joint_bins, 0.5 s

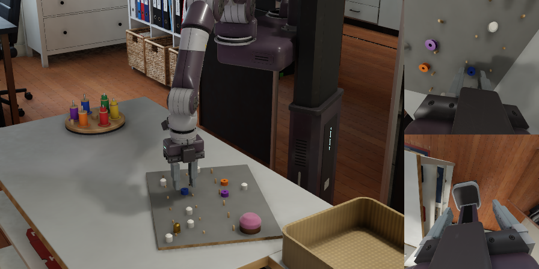R joints -14 5 30 121 0 24 14, 327 -123 217, 0 0 -100, 0 -100 0, 94. L joints 102 62 21 62 0 35 37, -42 666 41, 0 0 -100, 65 76 0, 34. Torso joints 803. Base. Camera -808 1871 789, 47 -79 -39, -86 -50 -1

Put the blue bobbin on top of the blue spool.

128 128 128 128 128 128 128 255 128 137 128 122 128 125 128 95 128 128 128 128
